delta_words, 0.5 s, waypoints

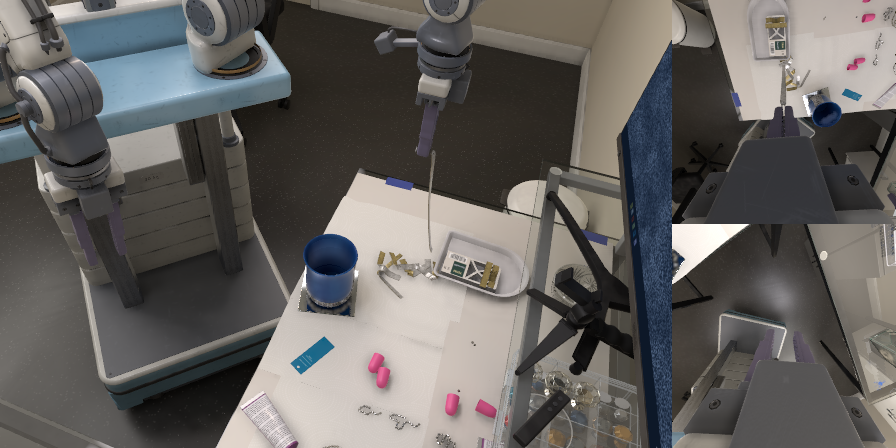R -296 583 462, -7 99 -7, -82 -10 -57, 28. L 154 530 638, 0 100 1, -35 1 -94, 2. Camera 808, 2 75 67, 100 -3 0

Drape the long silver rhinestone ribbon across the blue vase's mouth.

R right 0 tipaway 0 L left 60 down 9 near 90 tipaway 0 close 2
